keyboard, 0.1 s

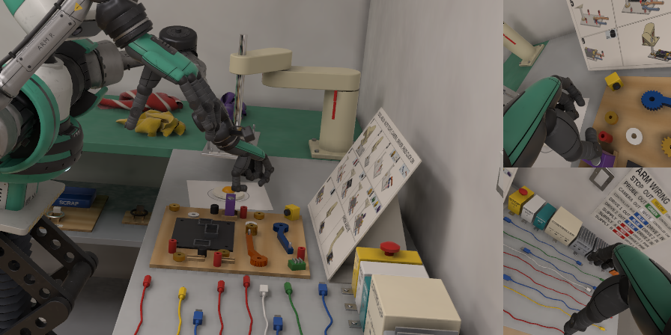R -92 324 1175, 0 100 0, 100 0 -7, 96, tips 15 -12 123, 21 106 124, 4 106 125, -13 107 122, -28 104 102. L 51 640 1816, 9 100 0, -73 7 -67, 23, tips 17 -21 106, 17 -73 107, 6 -44 75, -10 -40 66, -21 -39 60. Base. Camera 713, 2 31 95, 100 -8 0

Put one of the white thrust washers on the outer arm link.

L> d1 f9 s16 e3 j2
